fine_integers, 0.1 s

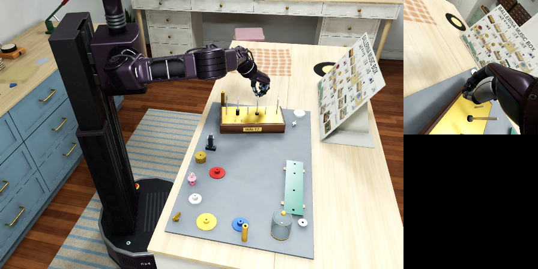R 569 -42 994, 0 0 -100, 99 14 0, 5, tips 12 30 104, 20 48 106, 5 47 106, -9 36 47, -18 35 43. Base. Camera 302 -1131 1704, 2 77 -64, 100 -6 -5
56902,-4158,99397,-20557,-23728,-44,518,1250,2974,10434,1967,4835,10557,549,4668,10569,-865,3565,4715,-1816,3486,4312,0,0,0

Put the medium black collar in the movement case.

55980,-5224,100814,-22455,-21976,-15,0,1348,4371,9939,1817,4121,10318,496,3917,10221,-895,3535,4717,-1758,3411,4300,10,-3,1
